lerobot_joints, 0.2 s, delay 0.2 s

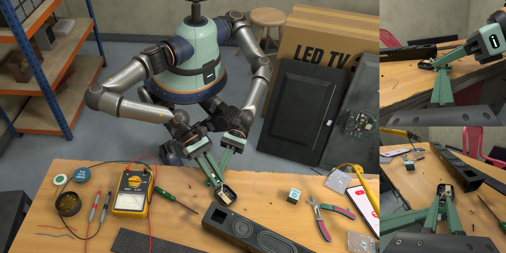R joints 111 77 -113 116 40 -46 -115, 567 -370 757, 87 -5 -49, -6 -100 0, 17. L joints 80 -18 -94 47 126 -4 138, 541 -334 742, 37 -91 -17, -93 -38 0, 0. Torso joints 39. Camera 868 -744 1521, -51 44 -74, 65 76 0
{"right_j1.pos": 110.5, "right_j2.pos": 77.3, "right_j3.pos": -112.8, "right_j4.pos": 115.7, "right_j5.pos": 40.0, "right_j6.pos": -45.9, "right_j7.pos": -114.9, "right_grip.pos": 21, "left_j1.pos": 80.2, "left_j2.pos": -18.0, "left_j3.pos": -94.0, "left_j4.pos": 46.5, "left_j5.pos": 125.7, "left_j6.pos": -3.9, "left_j7.pos": 137.9, "left_grip.pos": 0, "t1.pos": 39.3}

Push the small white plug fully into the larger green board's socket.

{"right_j1.pos": 115.4, "right_j2.pos": 81.1, "right_j3.pos": -109.4, "right_j4.pos": 120.3, "right_j5.pos": 48.2, "right_j6.pos": -51.2, "right_j7.pos": -122.0, "right_grip.pos": 21, "left_j1.pos": 80.0, "left_j2.pos": -18.3, "left_j3.pos": -94.4, "left_j4.pos": 45.7, "left_j5.pos": 125.8, "left_j6.pos": -4.6, "left_j7.pos": 138.0, "left_grip.pos": 2, "t1.pos": 39.0}
